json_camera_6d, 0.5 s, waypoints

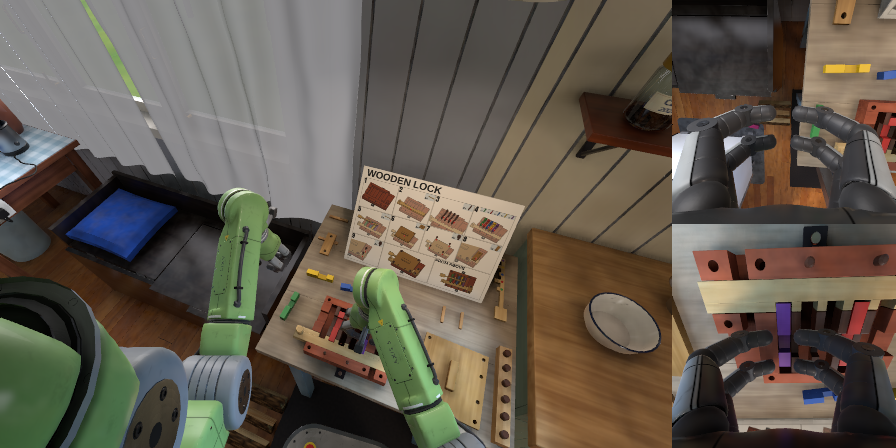R 80 283 794, 1 63 78, -93 -28 23, 20, tips 18 -18 131, 18 18 130, -18 18 130, -18 -18 131. L -180 96 817, 0 49 87, 94 31 -17, 15, tips 18 15 131, 18 -16 130, -18 -16 131, -18 16 131. Base. Camera 1657, 0 -63 -78
{"right": {"position": [0.080, 0.283, 0.794], "rotation": [-0.359, 0.728, -0.583, -0.933, -0.276, 0.230], "gripper": 0.020, "thumb": [0.018, -0.018, 0.131], "index": [0.018, 0.018, 0.130], "middle": [-0.018, 0.018, 0.130], "ring": [-0.018, -0.018, 0.131]}, "left": {"position": [-0.180, 0.096, 0.817], "rotation": [0.353, -0.817, 0.455, 0.935, 0.311, -0.169], "gripper": 0.015, "thumb": [0.018, 0.015, 0.131], "index": [0.018, -0.016, 0.130], "middle": [-0.018, -0.016, 0.131], "ring": [-0.018, 0.016, 0.131]}, "base": [0.000, 0.000, 0.000]}

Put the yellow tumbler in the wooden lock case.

{"right": {"position": [0.079, 0.248, 0.752], "rotation": [-0.359, 0.728, -0.584, -0.933, -0.276, 0.231], "gripper": 0.020, "thumb": [0.018, -0.018, 0.131], "index": [0.018, 0.018, 0.130], "middle": [-0.018, 0.018, 0.130], "ring": [-0.018, -0.018, 0.130]}, "left": {"position": [-0.180, 0.096, 0.817], "rotation": [0.353, -0.818, 0.455, 0.935, 0.311, -0.169], "gripper": 0.015, "thumb": [0.018, 0.015, 0.131], "index": [0.018, -0.016, 0.130], "middle": [-0.018, -0.016, 0.131], "ring": [-0.018, 0.016, 0.131]}, "base": [0.000, 0.000, 0.000]}
